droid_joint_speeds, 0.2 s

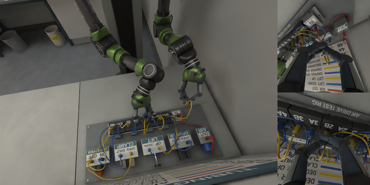R joints -36 20 86 123 93 107, 623 3 88, 51 -2 -86, -28 94 -19, 0, tips 0 -3 141, 12 -1 143, -12 10 146. L joints -2 -4 123 155 55 68, 596 216 165, 66 -23 -71, 56 79 26, 0, tips 0 4 142, 12 0 143, -12 -13 147. Torso joints 629. Base. Camera 813 -20 707, -48 4 -87, 17 98 -5

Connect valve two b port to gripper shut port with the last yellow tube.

[0.00, -0.01, 0.09, 0.00, 0.04, -0.07, 1.00, 0.000, -0.047, 0.040, 0.000, 0.043, 0.027, 0.000, 0.040, 0.025, 0.00, -0.01, 0.01, 0.00, 0.00, 0.00, 1.00, 0.000, 0.000, 0.000, 0.000, 0.000, 0.000, 0.000, 0.000, 0.000, 0.000, 0.000, 0.000, 0.00]
